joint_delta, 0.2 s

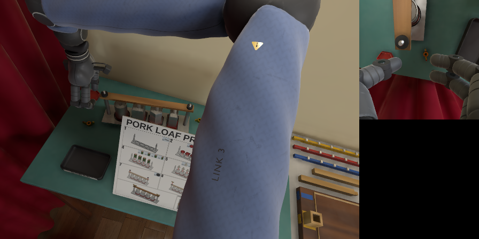R joints 115 9 -112 98 -68 22 -5, 728 108 975, 0 0 -100, -100 -7 0, 48, tips 0 -42 169, 15 27 160, -15 29 161. Torso joints 629. Base. Camera 284 -190 1608, 56 -2 -83, 16 -98 13

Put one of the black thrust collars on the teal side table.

R504505497493497506487486t500511489i500498500m500495499 B500500500
